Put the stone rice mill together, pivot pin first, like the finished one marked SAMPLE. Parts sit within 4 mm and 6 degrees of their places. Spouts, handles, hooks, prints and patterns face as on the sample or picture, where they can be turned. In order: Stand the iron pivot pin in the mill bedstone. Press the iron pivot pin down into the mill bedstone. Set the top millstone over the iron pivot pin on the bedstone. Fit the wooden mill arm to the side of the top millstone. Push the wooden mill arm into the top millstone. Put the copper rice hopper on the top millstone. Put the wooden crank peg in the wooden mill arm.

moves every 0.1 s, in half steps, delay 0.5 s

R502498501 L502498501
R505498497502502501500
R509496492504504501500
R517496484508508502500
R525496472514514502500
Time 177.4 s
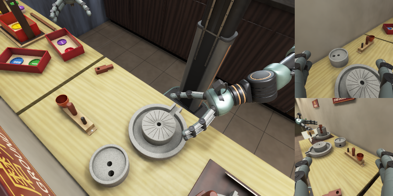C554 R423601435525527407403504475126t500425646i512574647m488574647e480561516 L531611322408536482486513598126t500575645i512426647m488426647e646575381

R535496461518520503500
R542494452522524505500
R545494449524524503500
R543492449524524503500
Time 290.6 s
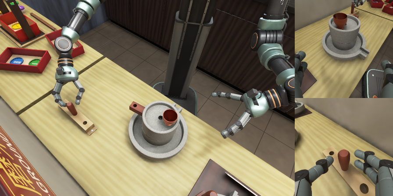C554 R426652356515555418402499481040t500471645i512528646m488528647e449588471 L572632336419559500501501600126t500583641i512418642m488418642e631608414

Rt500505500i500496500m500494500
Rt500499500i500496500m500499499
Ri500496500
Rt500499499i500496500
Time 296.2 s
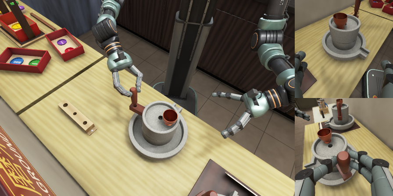C554 R493623352544554429414502448019t500481645i512516646m488517646e465600473 L572632336419559500501501600126t500583641i512418642m488418642e631608414

hold
hold
hold
R501506503
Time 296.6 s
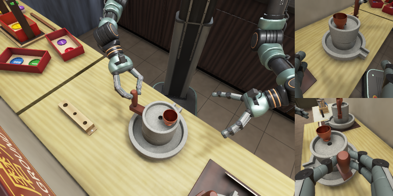C554 R494627352544554428414502448019t500481645i512516646m488517646e467602473 L572632336419559500501501600126t500583641i512418642m488418642e631608414

R501510503
R501516503t500520492i500482492m500482493
R501520503
R501520503
R501516503
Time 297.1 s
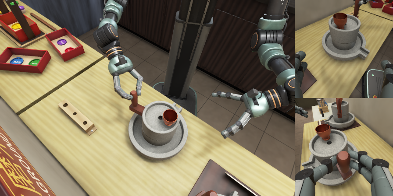C554 R493628352544554429414502448019t500481645i512516646m488517646e468602473 L572632336419559500501501600126t500583641i512418642m488418642e631608413

hold
hold
hold
R501508503
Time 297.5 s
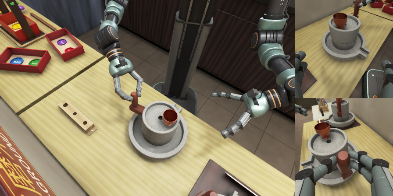C554 R494630352544554429414502448019t500481645i512516646m488517646e469603473 L572632336419559500501501600126t500583641i512418642m488418642e631608413

R503504505
R507502511502506501500
R515500519502514501500
R524498531502520501500
R527498534500522500500
R521498526500518500500 L503498503
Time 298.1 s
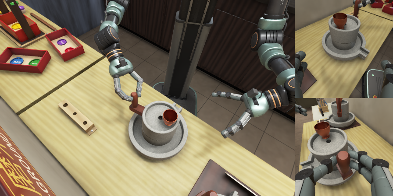C554 R494631352544554428414502448019t500481645i512516646m488517646e470603473 L572632336419559500501501600126t500583641i512418642m488418642e631608413

R512498514501512498500
R500498500
R492498491
R491498489
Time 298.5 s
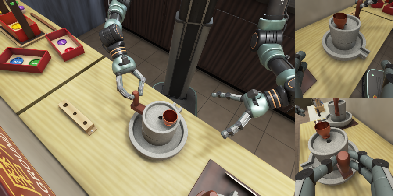C554 R496630354538555426411502455019t500480645i512516646m488517646e473604477 L572632336419559500501500600126t500583641i512418642m488418642e631608413

R494498492
R497498497
R498498499
hold
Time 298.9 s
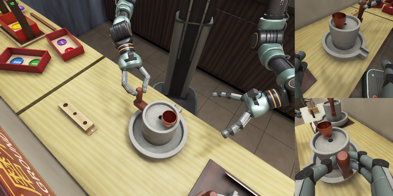C554 R498630357531555422407503464019t500480645i512515646m488517646e479605482 L572632336419559500501501600126t500583641i512418642m488418642e631608414

hold
hold
Rt500517494i500487495m500487496
Rt500506499i500495499m500496499
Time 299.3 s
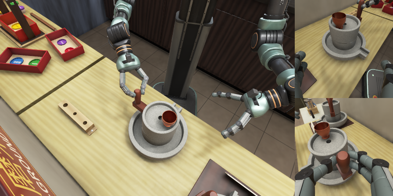C554 R497630355532555423407503464019t500480645i512515646m488517646e477605480 L572632336419559500501501600126t500583641i512418642m488418642e631608414

Rt500499500i500501500m500501500
Rt500498500i500502500m500502500
Rt500497500i500503500m500503500
Rt500496500i500504500m500504500
Rt500488499i500514500m500513500
Rt500490499
Rt500493500i500510500m500510501
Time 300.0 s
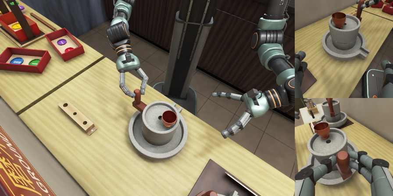C554 R496630355532555423407503464022t500478646i512517646m488518646e477605480 L572632336419559500501501600126t500583641i512418642m488418642e631608414

Ri500505500
hold
Rm500501500
hold
R500494506
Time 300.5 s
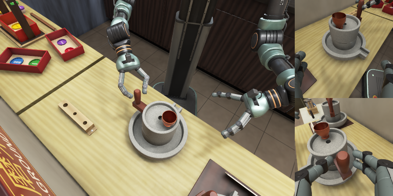C554 R496630355532555422407503464043t500468645i512528646m488528646e477605480 L572632336419559500501501600126t500583641i512418642m488418642e631608414

R497492510
R495484515
R494476519
R494468527
R493460536
R496452541
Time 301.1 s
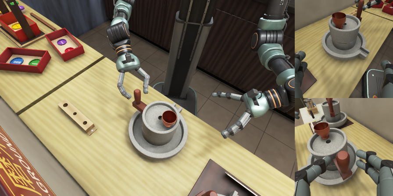C554 R496630355532555422407503464050t500466646i512532646m488533647e477605480 L572632336419559500501501600126t500583641i512418642m488418642e631608414

R499448544
R503448543
R506452540
R508462530
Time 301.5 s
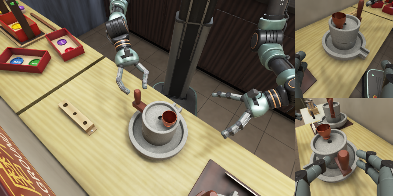C554 R495626359532555423407503464050t500466646i512532646m488533647e470600484 L572632336419559500501500600126t500583641i512418642m488418642e631608414

R507476519
hold
R503494505
hold
